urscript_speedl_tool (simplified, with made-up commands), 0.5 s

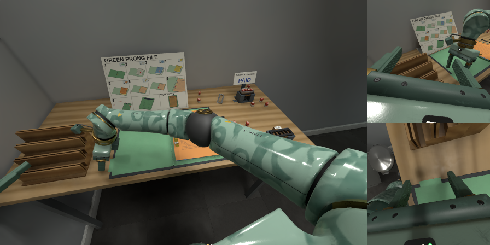R -307 491 287, -36 93 -6, -18 0 98, 78. L -453 313 189, 33 7 94, 88 35 -33, 110. Base. Head -22 46. Camera 546, 0 72 70, 100 0 0

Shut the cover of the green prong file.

right: speedl(in_tool([-0.023, -0.002, 0.053, 0.00, 0.00, 0.00]), a=5)
right: rq_move(75)
left: speedl(in_tool([0.000, 0.000, 0.000, 0.00, 0.00, 0.00]), a=5)
left: rq_move(0)
set_base([0.000, 0.000, 0.000])
set_head([0.00, 0.00])
